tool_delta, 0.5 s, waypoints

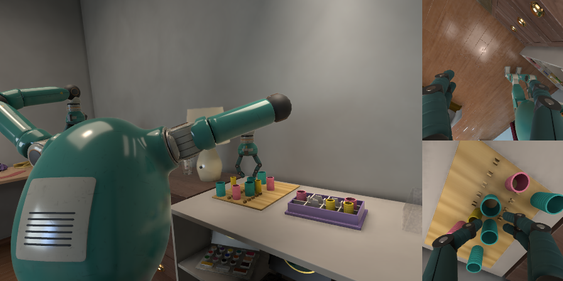R 151 302 1114, -2 100 0, -98 -2 18, 35, tips 0 -26 145, 12 25 147, -12 26 147. L -641 104 1173, 0 100 0, 99 0 -17, 126, tips 0 75 145, 12 -74 147, -12 -74 147. Base. Camera 404, -1 12 99, 100 7 0

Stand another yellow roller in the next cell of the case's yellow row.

R429579508500499500501t500500500i500500500m500500500 L500500500500500500500 B500500500
